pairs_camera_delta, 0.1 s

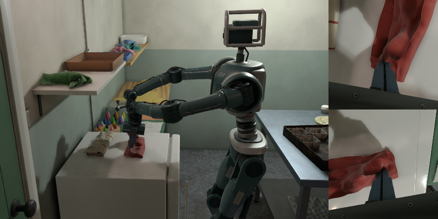R -173 118 1861, 8 95 31, -2 -31 95, 1. L -171 185 1682, -17 93 32, 99 15 7, 2. Base. Camera 773, 0 -95 -32

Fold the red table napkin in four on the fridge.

R: position x=-1 y=+2 z=+1 rotation rx=-0.1 ry=-0.2 rz=+0.6 grip=-1 | L: position x=+0 y=+2 z=+1 rotation rx=+0.1 ry=-0.1 rz=+0.4 grip=-2 | base forward=+0 left=+0 turn_left=+0.0
